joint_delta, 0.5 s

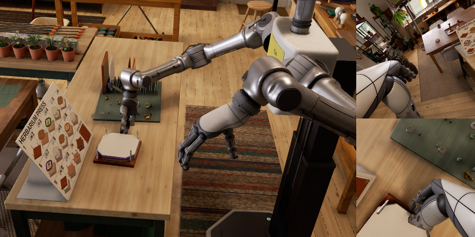R joints 45 34 -50 81 67 -75 140, 690 -118 54, 9 82 -57, -7 -57 -82, 9, tips 17 39 135, 26 64 136, 7 64 136, -11 46 62. L joints 127 130 -102 99 -87 80 -172, 403 615 513, 0 -1 -100, -97 -26 0, 104, tips 9 10 133, 25 -112 135, 6 -113 135, -11 -113 131. Torso joints 832. Base. Camera 507 1358 1107, -3 -83 -55, -100 0 6

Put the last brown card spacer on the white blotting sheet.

R505488497497494498510501t500500500i500499500m500500500r500498509 B500500500
